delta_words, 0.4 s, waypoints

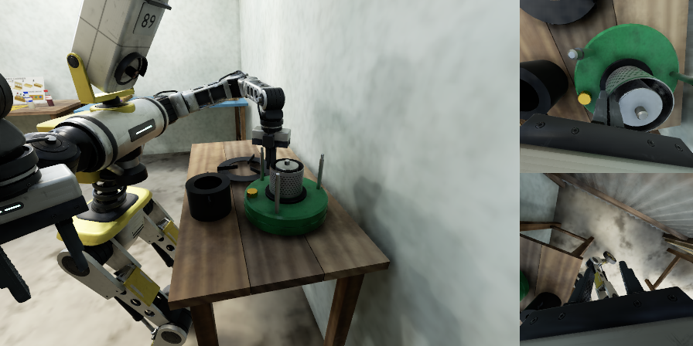R -251 234 197, 0 100 0, -67 0 -74, 45. L 33 326 694, -1 100 1, 96 1 -29, 2. Base. Camera 1290, 0 45 89, 100 1 0

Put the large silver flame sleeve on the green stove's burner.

R right 0 L down 4 tipaway 0 close 2 B500500500
